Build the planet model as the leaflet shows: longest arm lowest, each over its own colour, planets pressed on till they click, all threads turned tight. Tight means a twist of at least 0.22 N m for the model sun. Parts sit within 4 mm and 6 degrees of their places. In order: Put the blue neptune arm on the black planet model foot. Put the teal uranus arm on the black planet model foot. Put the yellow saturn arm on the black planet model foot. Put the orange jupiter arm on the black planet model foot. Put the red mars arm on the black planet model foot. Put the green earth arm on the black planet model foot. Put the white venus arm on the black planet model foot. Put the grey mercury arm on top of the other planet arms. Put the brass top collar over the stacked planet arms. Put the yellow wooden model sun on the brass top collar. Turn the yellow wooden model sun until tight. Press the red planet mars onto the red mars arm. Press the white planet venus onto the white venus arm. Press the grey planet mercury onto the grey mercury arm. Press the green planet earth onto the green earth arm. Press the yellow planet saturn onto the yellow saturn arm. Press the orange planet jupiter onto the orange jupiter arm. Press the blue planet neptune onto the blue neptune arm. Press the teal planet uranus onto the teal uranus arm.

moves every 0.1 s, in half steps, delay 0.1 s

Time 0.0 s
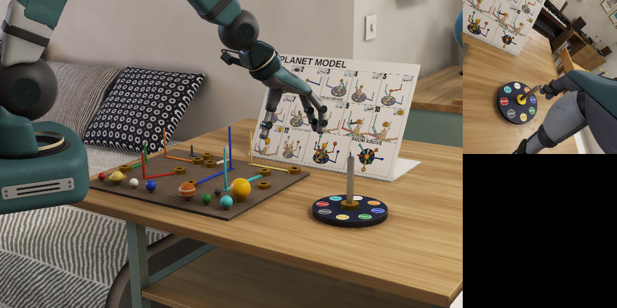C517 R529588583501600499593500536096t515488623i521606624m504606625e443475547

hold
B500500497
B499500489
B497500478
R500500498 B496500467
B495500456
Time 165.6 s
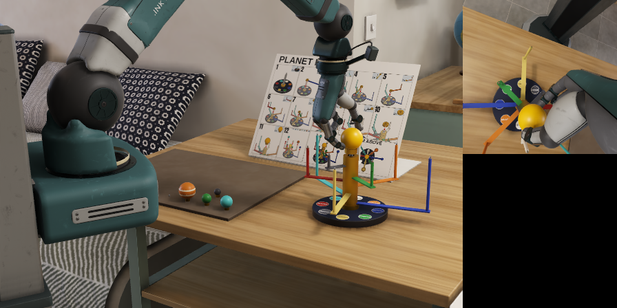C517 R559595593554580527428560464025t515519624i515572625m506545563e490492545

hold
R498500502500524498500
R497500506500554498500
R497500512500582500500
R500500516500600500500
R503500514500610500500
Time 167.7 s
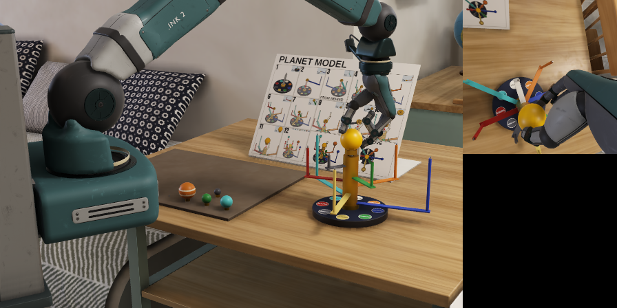C517 R563595594440580501580560498024t515520624i515573626m506545563e502504546

R494500483500616500500
R491500485500616500500
R487500489500616500500
R485500490500616500500
R484500494500616500500
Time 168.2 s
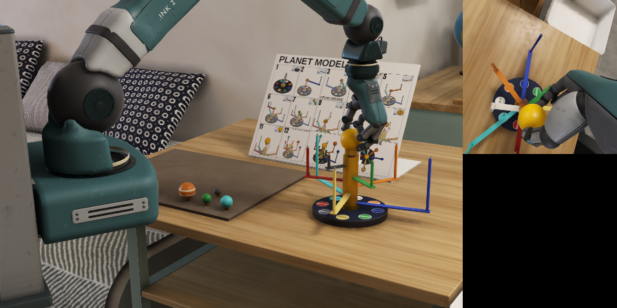C517 R562595592472580553538560430025t515519624i515572625m506545563e496495541

R482498498498614502500
R484498502498612502500
R485500505498604500500
R489500505500584500500
R493500505498560500500
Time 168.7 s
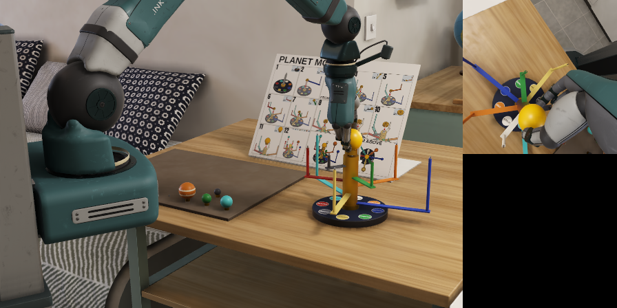C517 R560595592529580553461560430025t515519624i515573626m506545563e491491542

R496500502498532500500
hold
R500500500500502500500
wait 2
Rt501510499i501489498
R500498500t500503500i500496500
Rt500499500i500501500
Rt500497500i500503500
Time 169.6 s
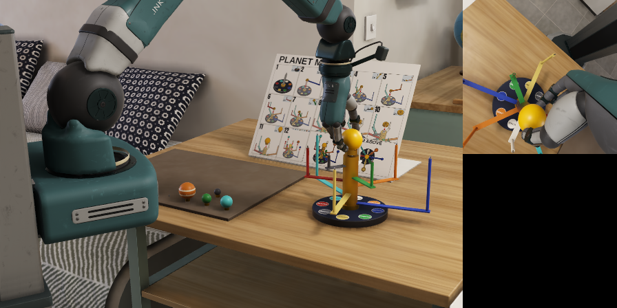C517 R560595593540580546448560440027t514518624i515574626m506545563e490491543

Rt500495500i500505500
Rt500491500i500509499m500499505
Rt501494500m500500506
Rt501497500i500504500m500501507
Rm500500506
Rm500499505
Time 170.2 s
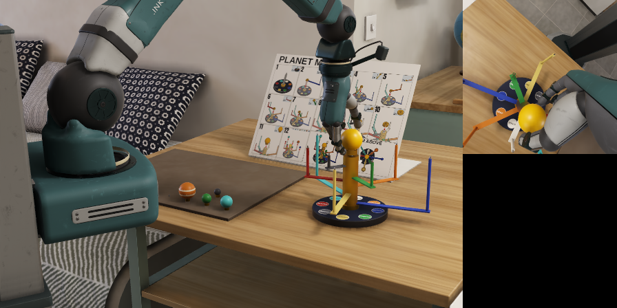C517 R560595593539580545448560440038t515511624i515583625m506545569e490491543

hold
R500498500m500500502
R500494500500496500500
R502492498500476500500
R507490495500450500500
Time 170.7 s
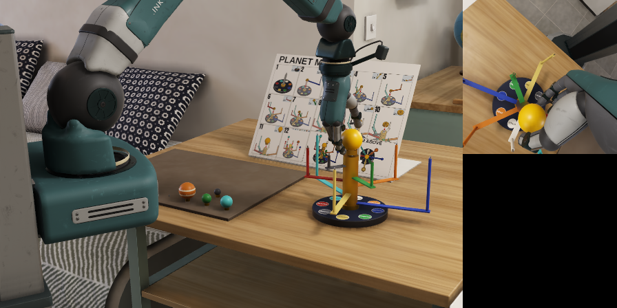C517 R560595593539580546448560439037t515511624i515583626m506544574e490491543

R511490493500422500500
R515492495500400500500
R516496498500388500500
R516498502500384500500
R516500504500384500500
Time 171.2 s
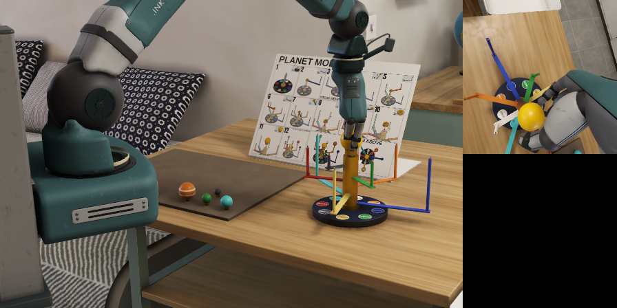C517 R561592592491580559511560421037t515511624i515583626m506544574e494492540

R513500507500384500500
R511500511500384500500
R511500513502384498500
R507500515502384498500
R502500516500384500500
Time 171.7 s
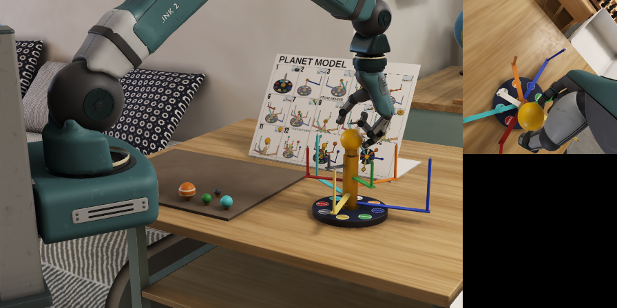C517 R562592593446580527571560464037t515511624i515583626m506544574e499498543

R498500516500384500500
R496500516500384500500
R492498515500384500500
R491498513500384500500
R489500509500384500500
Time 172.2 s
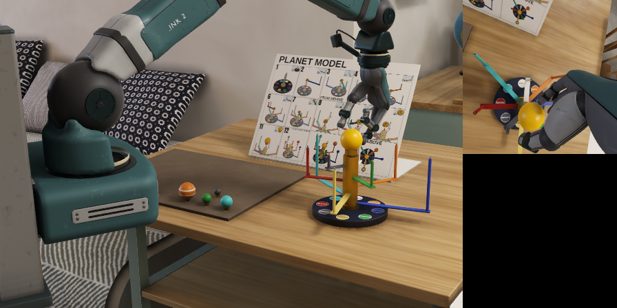C517 R562592595450580466566560545037t515511624i515583626m506544574e502506548

R485500507500384500500
R483500504500384500500
R484500502500384500500
R484500496500384500500
R484498494500384500500
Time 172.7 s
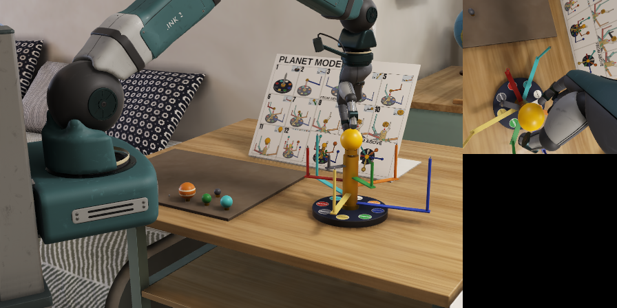C517 R560592596512580441485560579037t515511624i515583626m506544574e497503552

R485498490500384500500
R489500489500384502500
R491500487498384502500
R493500485500384500500
R496504483500388500500
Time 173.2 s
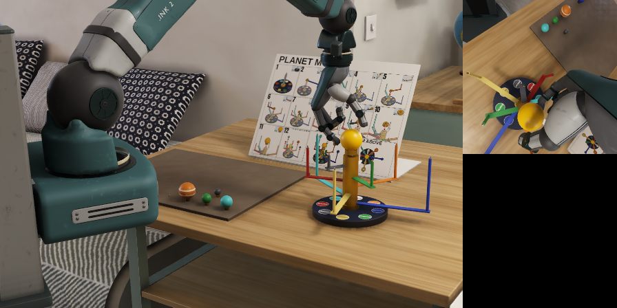C517 R559592595557580482424560524037t515511624i515583626m506544574e490494548

R499510486500396500500
R503514490500416500500
R503512492500440500500
R503506494500468500500
R500502498
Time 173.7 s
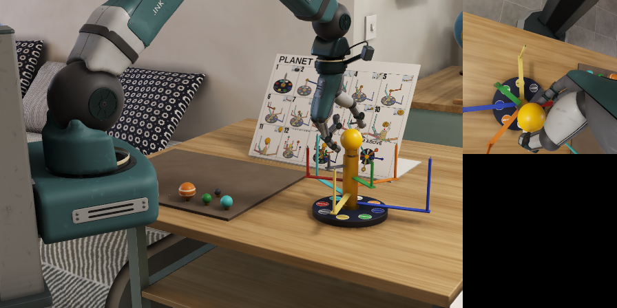C517 R559595594555580525427561468037t515511624i515583626m506544574e489492545

hold
hold
Rt500505500i500496500
hold
Ri500496500
Rt500504500i500495500
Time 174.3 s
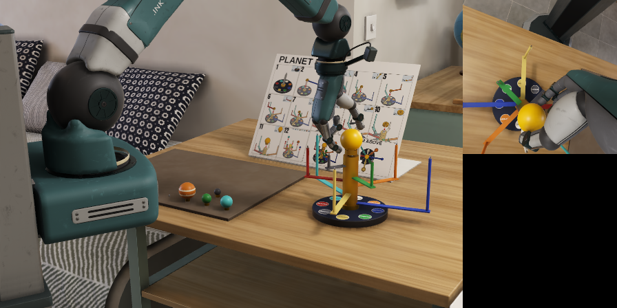C517 R559595593554580527429561464033t515514624i515580626m506544574e489492545

Rt500504500i500494500
Ri500494500
Rt500503500i500494500
Rt500504500i500499499
Rt500503500i501495499
Rt500507499i501490498m500500498
Rt501512498i502485497m500500497
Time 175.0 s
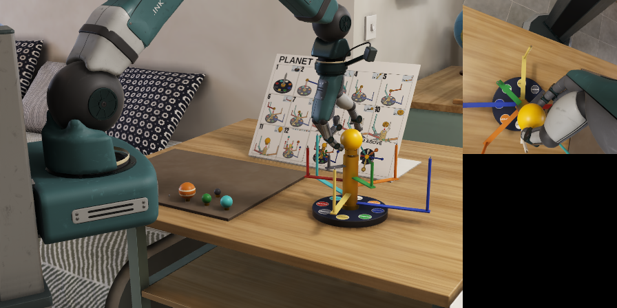C517 R559595593554580527429561464025t515519624i515574625m506544574e489492545

hold
R500500500500504500500t501513498i502485497m500500497
R500500504500524500500m500500497
R499500508500550500500i501486497m500500497
R499500512500580500500m500500497
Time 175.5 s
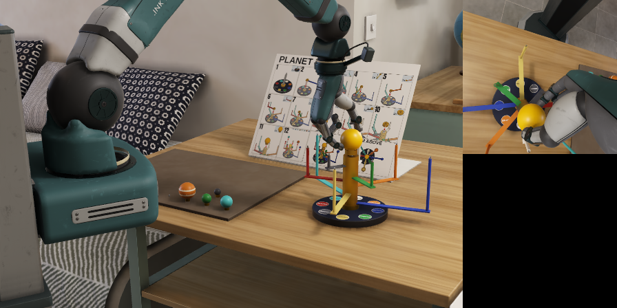C517 R559595594557580521425560473024t515520624i516572625m506544569e489492545

R501500514500602500500
R505500515500612500500m500500497
R507500515500616500500
R511500513500616500500m500500497
R513500511500616500500
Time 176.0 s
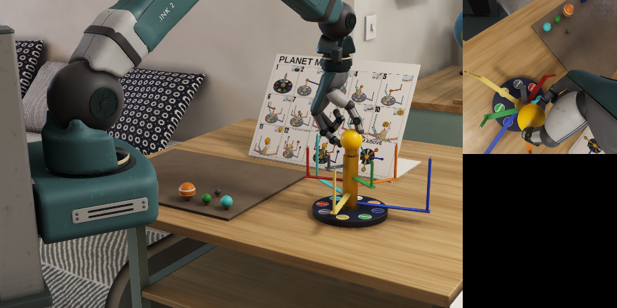C517 R559595595549580465435560546024t514520624i515572625m506544565e493498550

R513500507500616500500
R516500504500616498500m500501498
R516500500500616498500
R516500498500616498500
R515500493500616500500
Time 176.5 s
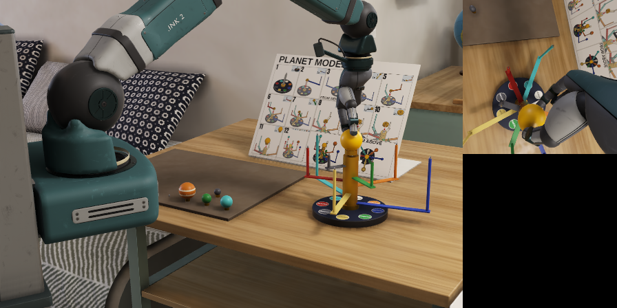C517 R561595596494580440508560579024t514520624i515572625m506545562e499506552

R513500489500616500500
R511500487500616500500t504512497
R508500485500616498500
R504500482500616498500
R500500482500616500500
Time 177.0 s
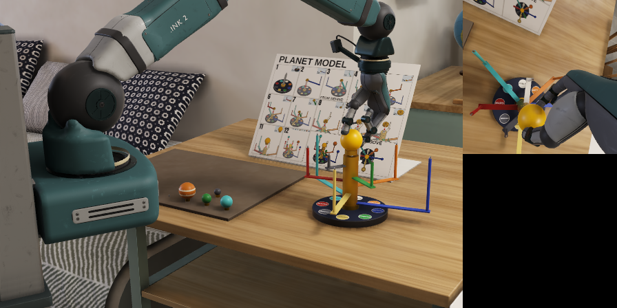C517 R563595595445580476573560532024t514520624i515572625m506545562e502507548

R498500484500616500500
R493500485500616500500
R489500485500616500500
R487500487500616500500
R485500490500616502500
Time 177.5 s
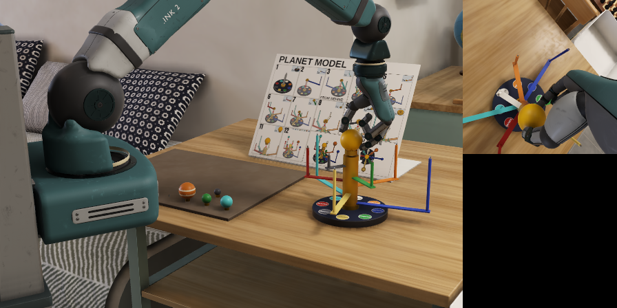C517 R562595593453580537564560452024t515520624i515572625m506545562e499498543

R482500494500616502500
R482500496500616500500
R482500500500616500500
R483500504500612502500
R485500507500604502500
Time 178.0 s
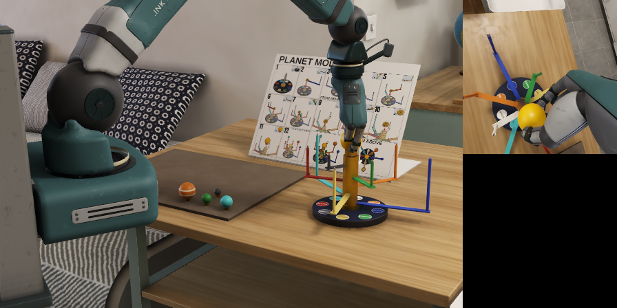C517 R560595592515580559481560423024t516520624i515573625m506545562e491491541

R489500507500584500500
R493500505500560500500
R498500502500532500500
hold
R500500500
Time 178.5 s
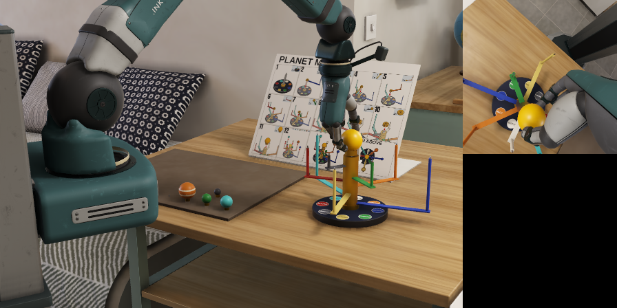C517 R559595593540580545448560440024t515520624i515573625m506545562e490491543

hold
Rt501509499i501489499
R500500500500500500500t500503500i500496500
R500498500t500499500i500501500
Rt500497500i500503500
Rt500495500i500505500
Rt500492500i500509500m500499505
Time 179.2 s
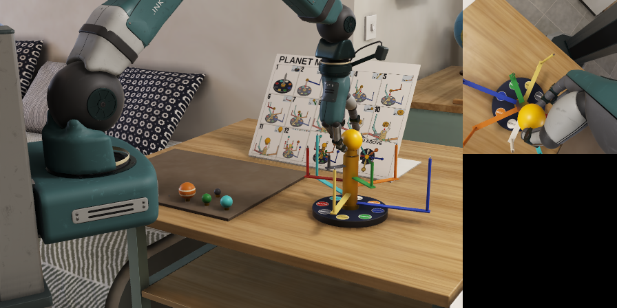C517 R559595593539580545448560440029t515517624i514576626m506545562e490491543

Rt500494500m500498507
Ri501504499m500499509
Ri501501500
Rm500500505
hold
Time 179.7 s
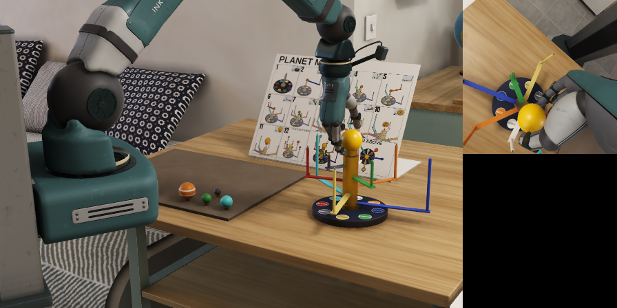C517 R559595593539580545448560440037t515511624i515583625m506543572e490491543

R500498500
R500496500500496500500
R502492498500476500500
R506490497500450500500
R511490495500420500500
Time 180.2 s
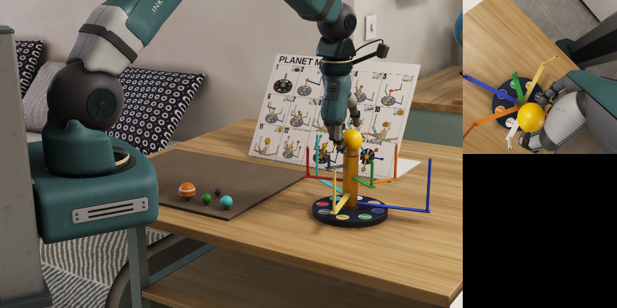C517 R559594593534580550455560434037t515511624i515583626m506543574e490491542

R515492495500400500500
R516496498500390500500
R516498500500386500500
R516500504500384500500
R515500508500384500500
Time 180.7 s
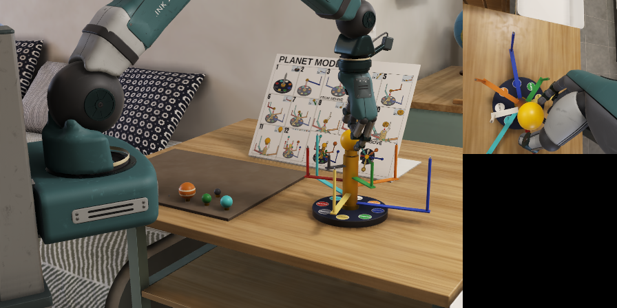C517 R561593592479580556527560425037t515511624i515583626m506543574e493492540

R513500509500384500500
R509500513502384498500
R507500515502384498500
R502500516500384500500
R500500516500382500500
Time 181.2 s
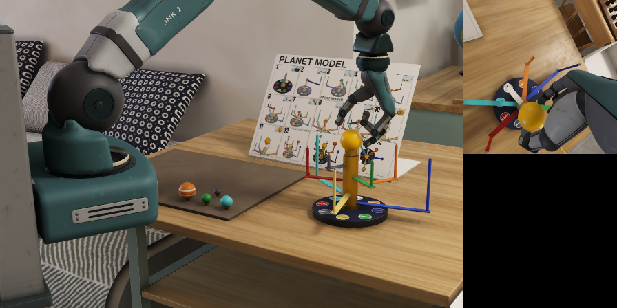C517 R562592594441580509579560488037t515511624i515583626m506543574e500500544

R496500516500382500500
R493500513500384500500
R491500511500384500500
R489500509500384500500
R485500509500384500500
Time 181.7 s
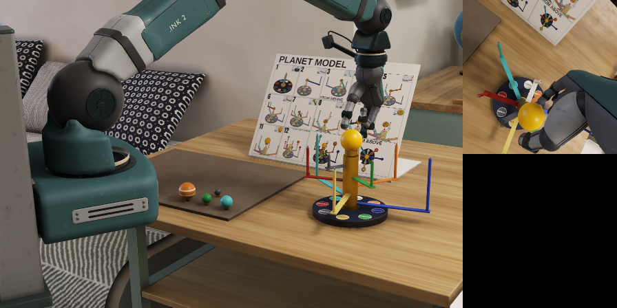C517 R562593595469580449542560568037t515511624i515583626m506543574e501507550

R483498504500384500500
R484498500500384500500
R484500496500384500500
R484500494500384500500
R487500491500384500500
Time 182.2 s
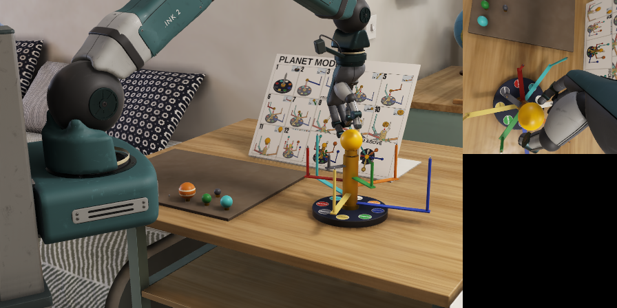C517 R560593596524580445468560573037t515511624i515583626m506543574e497503552

R489500489500384500500
R491500487498384502500
R493500485498386502500
R498504484500388500500
R500510484500396500500
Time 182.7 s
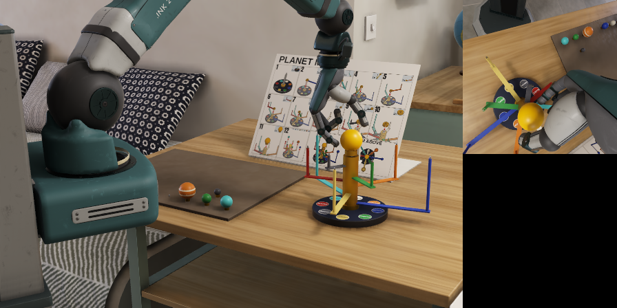C517 R559593594560580494421560508037t515511624i515583626m506543574e491495548

R501512488500416500500
R503512492500440500500
R502508496500468500500
hold
hold
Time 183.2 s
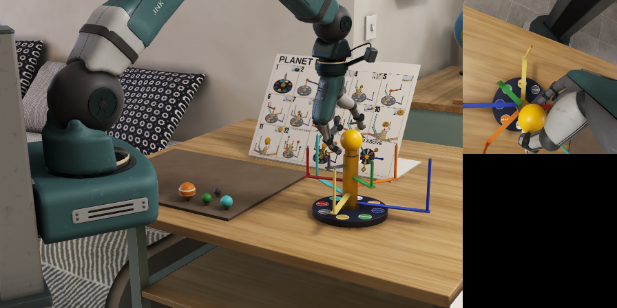C517 R559595593554580527429560464037t515511624i515583626m506543574e490492545

hold
Rt500505501i500496500
hold
Rt500505500i500496500
Rt500504500i500495500
Rt500504500i500495500
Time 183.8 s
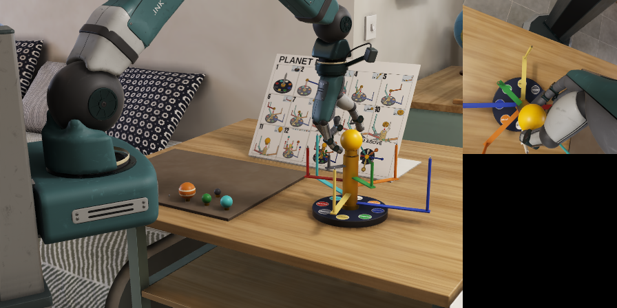C517 R559595593554580527429560464030t515516625i515578626m506543574e490492545

Ri500494500
Rt500504500i500494500
Rt500500499i500499500
Rt500505499i500494499
Rt501510498i501490498m500500497
Rt501514498i502486497
Rm500500497
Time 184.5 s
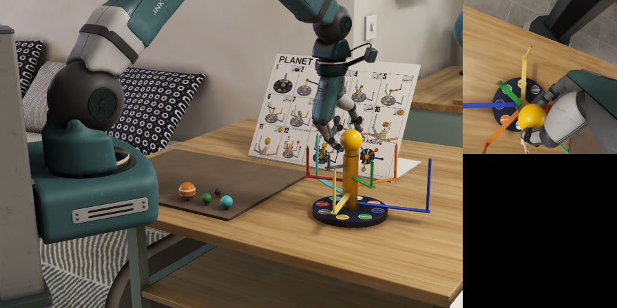C517 R559595593554580527429560464024t515519624i515573626m506543572e490492545

R500498502500514500500t500514498i501486497m500500497
R499498506500538500500m500500497
R499500510500566500500t501513498i501486497m500500497
R499500514500590500500m500500497
R502500516500606500500
